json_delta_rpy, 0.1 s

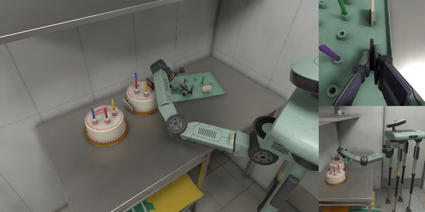R 750 -234 51, -41 -55 -72, -80 59 1, 5. Base. Camera 174 712 897, 48 -57 -67, -77 -64 0

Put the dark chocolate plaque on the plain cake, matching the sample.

{"arm": {"position": {"x": 0.3, "y": 0.2, "z": 7.9}, "grip": 0.00}}
